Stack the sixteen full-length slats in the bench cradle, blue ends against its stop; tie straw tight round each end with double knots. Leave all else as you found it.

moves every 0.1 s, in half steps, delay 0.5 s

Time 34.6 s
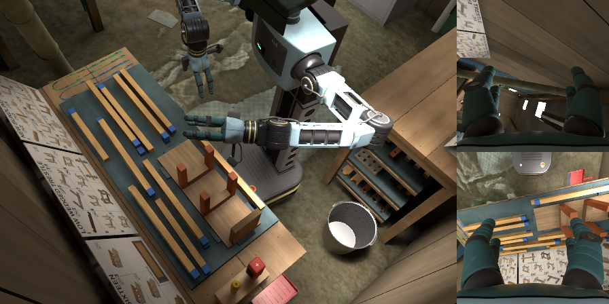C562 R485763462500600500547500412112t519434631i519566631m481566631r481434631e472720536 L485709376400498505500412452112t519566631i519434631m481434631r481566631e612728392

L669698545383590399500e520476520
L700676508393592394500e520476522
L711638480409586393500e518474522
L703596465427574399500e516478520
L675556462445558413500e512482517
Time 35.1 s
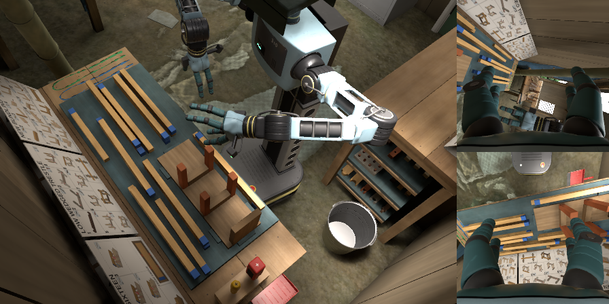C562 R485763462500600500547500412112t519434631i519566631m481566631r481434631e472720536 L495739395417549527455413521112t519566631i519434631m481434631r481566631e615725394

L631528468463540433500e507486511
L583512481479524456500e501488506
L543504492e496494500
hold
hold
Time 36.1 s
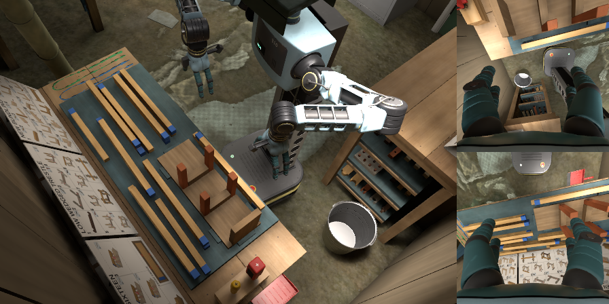C562 R485763462500600500547500412112t519434631i519566631m481566631r481434631e472720536 L545769389499600501458499591112t519566631i519434631m481434631r481566631e621721400

B518524526
B524533535
B529541544
B534548550
L506500499 B536552555
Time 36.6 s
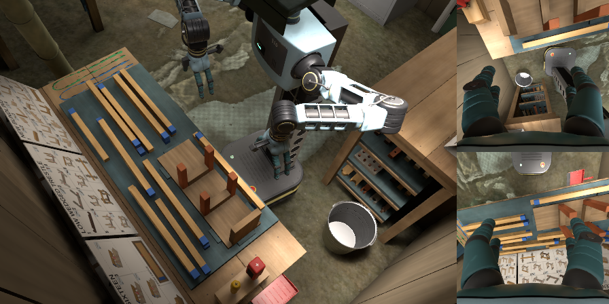C562 R485763460500600500548500412112t519434631i519566631m481566631r481434631e472720535 L547768389500600499457501590112t519566631i519434631m481434631r481566631e622721399

B537554557
B537553556
B535550553
R501498506 B532546549
B528539543
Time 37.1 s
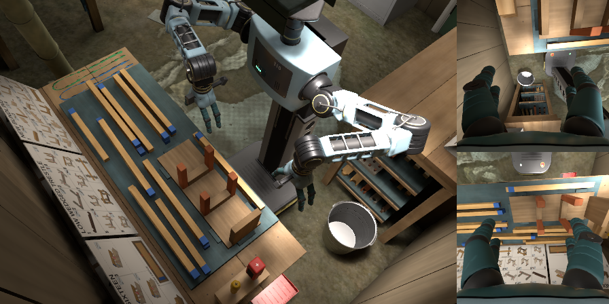C562 R491763421500600500560500420112t519434631i519566631m481566631r481434631e467720498 L563769359500600500444500583112t519566631i519434631m481434631r481566631e634721384

B523531534
B516522524
B509512512
hold
hold
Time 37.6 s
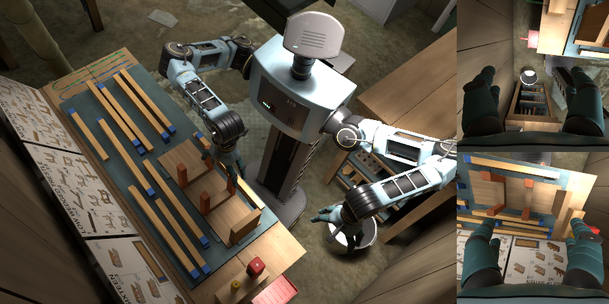C562 R509763373500600501575501434112t519434631i519566631m481566631r481434631e470720444 L591769327500600500429500570112t519566631i519434631m481434631r481566631e657721366

hold
hold
hold
hold
hold
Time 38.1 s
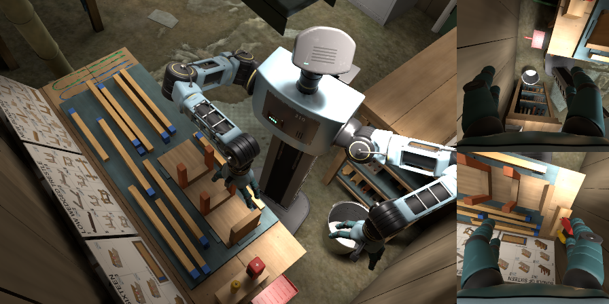C562 R516763360500600500579500438112t519434631i519566631m481566631r481434631e473720424 L601769319500600500425500566112t519566631i519434631m481434631r481566631e666721360

hold
hold
hold
hold
hold
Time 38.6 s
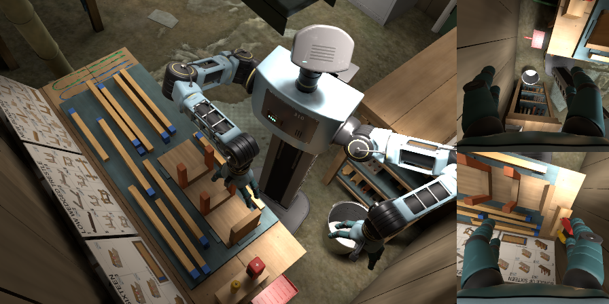C562 R516763360500600501579501438112t519434631i519566631m481566631r481434631e474720423 L601769319500600500425500566112t519566631i519434631m481434631r481566631e666721360

R492500505500494500500t500512500i500488500m500488500r500512500
R479498512500486500500
R450498525500464500500t500511500i500489500m500489500r500511500
R418498539500440500500t500510499i500490499m500490499r500510499
R383500550500416500500t500511500i500490500m500490500r500510500
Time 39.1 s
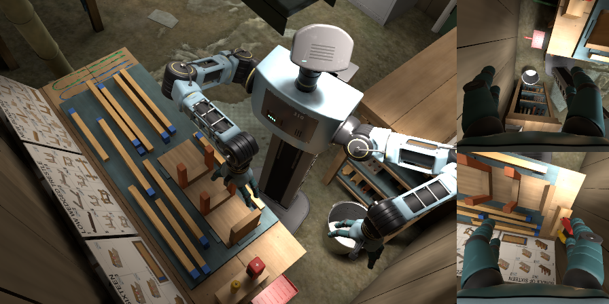C562 R516763361500600500579500438112t519434631i519566631m481566631r481434631e474720423 L601769319500600500425500566112t519566631i519434631m481434631r481566631e666721360

R357500559500398500500t500511500i500489500m500489500r500511500e432534583
R344500566500388500500t500512500i500489500m500489500r500511500e435534593
R340500569500382502500t500512500i500489500m500489500r500511500e445534592
R346500568500386502500t500512500i500489500m500489500r500511500e456532585
R357500561502396502500t500510500i500489500m500489500r500511500e468530576
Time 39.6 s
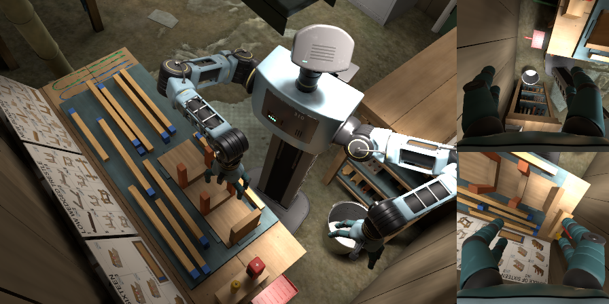C562 R508763364500600500590500457085t519450631i519551631m481551631r481449631e470722427 L601769319500600500425500566112t519566631i519434631m481434631r481566631e666721360

R388498548502418502500t500505500i500490500m500490500r500510500
R423500534502442502500t500504500i500495500m500495500r500505500
R458502520500468502500t500501499
R479508510t500507499i500492498m500492498r500508498
R495526507500494502500t500501500i500498500m500498500r500502500
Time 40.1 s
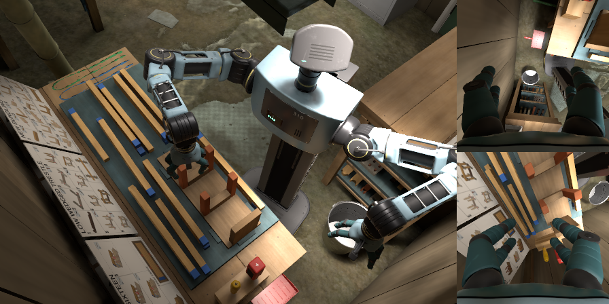C562 R477763376501600499595499532052t519468631i519536631m481536631r481464631e457729445 L601769319500600500425500566112t519566631i519434631m481434631r481566631e666721360

R498550504t500505499i500492498m500492498r500508498
R500582504t500497500i500501500m500501500r500499500
R498606502
R500622502t500497501i500503501m500503501e491540513
R500628504
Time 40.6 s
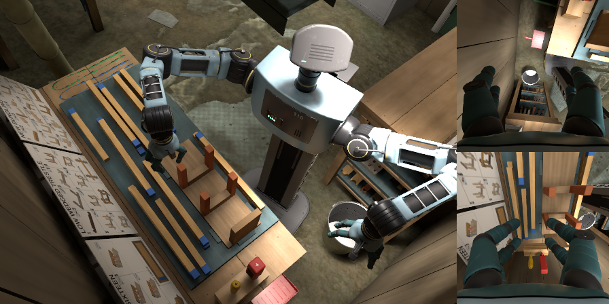C562 R464764381501600500580500560036t519475631i519527631m481527631r481473631e454733453 L601769319500600500425500566112t519566631i519434631m481434631r481566631e666721360

R502630504
R502630504
R500632504
R500632504
R500632504
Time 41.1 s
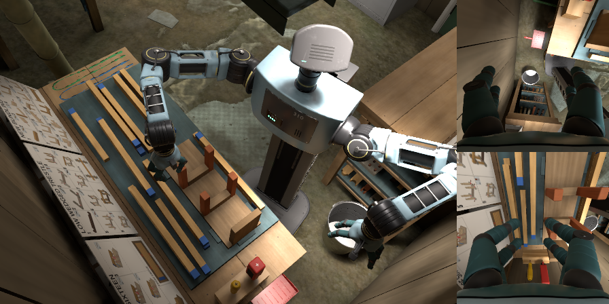C562 R464782381500600501579500561037t519473631i519526631m481526631r481474631e452739455 L601769319500600500425500566112t519566631i519434631m481434631r481566631e666721360

R500632504e503546492
R500626502e505540487
R500620502
R500598502
R500572502
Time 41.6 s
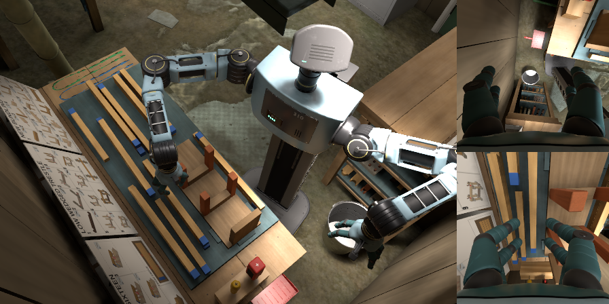C562 R464809381500600501579499561038t519473631i519527631m481527631r481474631e452749456 L601769319500600500425500566112t519566631i519434631m481434631r481566631e666721360

R500542502
hold
hold
hold
hold
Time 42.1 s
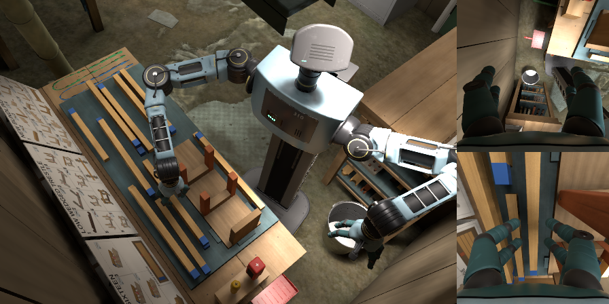C562 R464833381500600501579499561038t519473631i519527631m481527631r481473631e452757454 L601769319500600500425500566112t519566631i519434631m481434631r481566631e666721360

hold
hold
R500498504
hold
hold
R500498504
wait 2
R500514504
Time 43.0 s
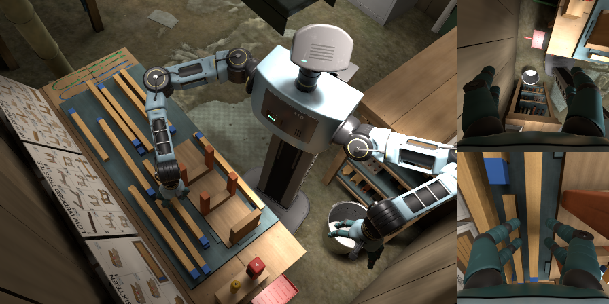C562 R464836381500600500579500561038t519473631i519527631m481527631r481473631e453759454 L601769319500600500425500566112t519566631i519434631m481434631r481566631e666721360

R500528504
R500538504
R500536504
R500528504
R500520502
hold
R500506502
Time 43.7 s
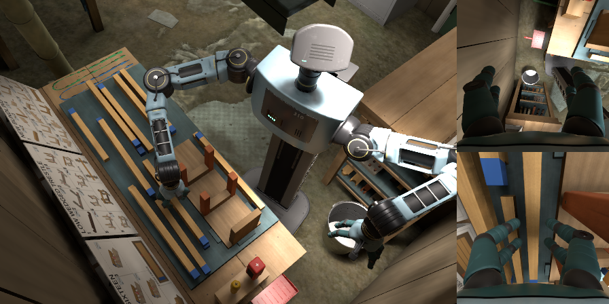C562 R464839382500600500579500561038t519473631i519527631m481527631r481473631e453760454 L601769319500600500425500566112t519566631i519434631m481434631r481566631e666721360

hold
hold
hold
Rt500505500i500495500m500495500r500504501
hold
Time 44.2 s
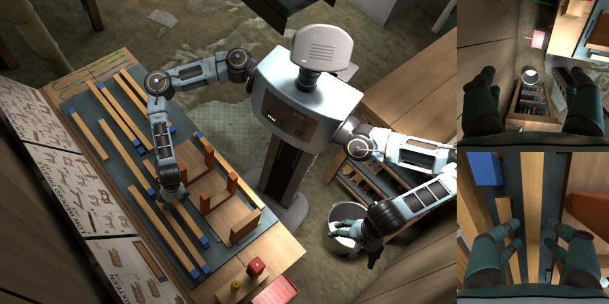C562 R464844382500600500579500561038t519473631i519527631m481527631r481473631e454763453 L601769319500600500425500566112t519566631i519434631m481434631r481566631e666721360

Rt500505500i500495500m500495500r500504500
Rt500505500i500495500m500495500r500506500
Rt500505500i500495500m500495500r500506500
Rt500505500i500495500m500495500
Ri500495500m500495500r500505500
Rt500502499i500497499m500497499r500503499
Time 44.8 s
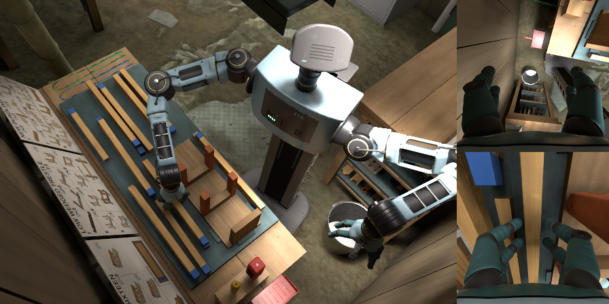C562 R464844382500600500579500561030t519477631i519523631m481523631r481476631e454763453 L601769319500600500425500566112t519566631i519434631m481434631r481566631e666721360

Rt500506498i500491497m500491497r500509497
Rt500510496i500485494m500485494r500515494
R500498502t500512495i500483493m500483493r500517493
R500492502t500511496
R502482502
R502458502
R500430502
R500398502
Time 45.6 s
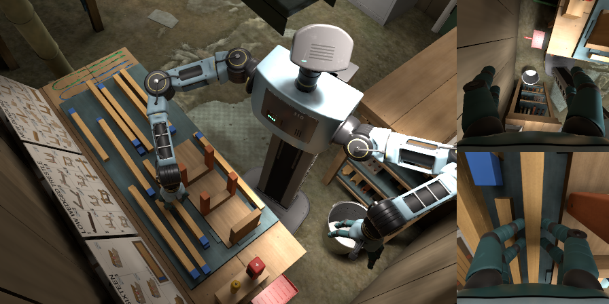C562 R464844382500600500579500561019t519483631i519518631m481518631r481482631e454763453 L601769319500600500425500566112t519566631i519434631m481434631r481566631e666721360

R500378504e491452513
R500364502e491442515
R502362502
R502366502
R502378502
